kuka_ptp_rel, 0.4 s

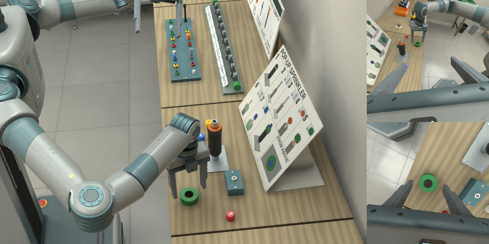R joints 71 56 -74 106 -100 93 -58, 578 -344 52, 0 0 -100, 96 29 0, 85. L joints 67 38 -33 108 -66 88 -5, 537 93 351, -11 -81 -58, -95 -9 31, 128. Torso joints 716. Camera 522 -1356 1258, 4 74 -67, 99 -10 -5

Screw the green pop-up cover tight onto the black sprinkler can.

R: PTP_REL {A1 -1.21, A2 -0.23, A3 -0.47, A4 -0.57, A5 -0.94, A6 -1.25, A7 -0.40}
R: GRIP(74.1)
L: PTP_REL {A1 0.01, A2 -0.02, A3 -0.02, A4 -0.05, A5 -0.01, A6 0.01, A7 -0.02}
